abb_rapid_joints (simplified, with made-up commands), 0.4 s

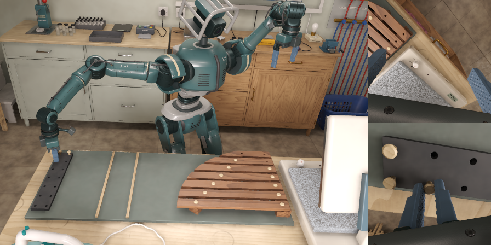R joints 71 121 -105 64 114 -67 39, 19 -762 47, 0 0 -100, 97 -23 0, 15. L joints 152 19 -122 75 -35 102 -135, 414 117 451, 1 0 -100, 0 100 0, 110. Torso joints 408. Base. Camera 1175 -984 952, -66 52 -55, 59 81 5
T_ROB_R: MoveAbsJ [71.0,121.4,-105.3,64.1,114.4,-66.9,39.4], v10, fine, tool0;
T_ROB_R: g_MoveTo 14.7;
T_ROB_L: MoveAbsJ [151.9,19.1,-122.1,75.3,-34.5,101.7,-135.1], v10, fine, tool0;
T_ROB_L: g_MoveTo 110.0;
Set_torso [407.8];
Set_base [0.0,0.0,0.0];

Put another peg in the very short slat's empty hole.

T_ROB_R: MoveAbsJ [67.9,123.4,-99.4,65.5,113.8,-70.4,40.0], v80, fine, tool0;
T_ROB_R: g_MoveTo 0.0;
Set_base [0.2,0.1,0.0];
